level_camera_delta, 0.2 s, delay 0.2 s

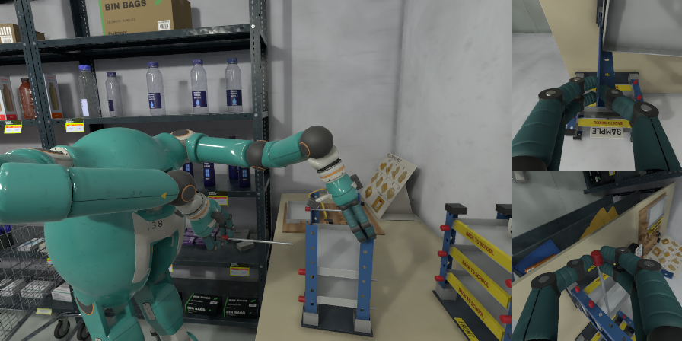R -92 320 681, 29 74 60, 29 -67 69, 7, tips 0 -13 145, 12 12 147, -12 10 146. L 237 281 590, 46 88 -11, 22 1 98, 0, tips 0 8 144, 12 -5 146, -12 -5 145. Base. Camera 539, -1 21 98, 100 3 0

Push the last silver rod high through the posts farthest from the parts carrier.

R499500500500500500493t500512495i500489496m500494498 L488505503500500500500t500477485i500519490m500518490 B500500500
